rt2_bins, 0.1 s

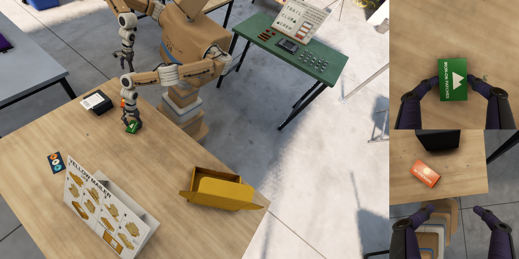R 349 -184 134, 21 0 -98, 0 -100 0, 77, tips 0 -47 146, 0 47 147. L 510 125 21, 17 12 -98, 58 -82 0, 52, tips 0 32 147, 0 -36 147. Base. Camera 706 720 952, -44 -32 -84, -75 65 15

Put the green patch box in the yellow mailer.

0 128 128 128 128 128 128 99 128 128 128 128 128 128 128 128 135 128 128 128 185 128 123 126 128 135 126 128 128 128
